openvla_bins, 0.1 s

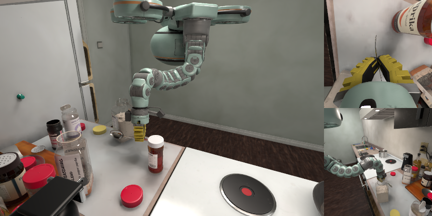R -88 118 680, -2 98 21, -5 21 -98, 1. Camera 450, 2 -92 -39

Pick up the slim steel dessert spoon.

128 121 125 128 128 128 0
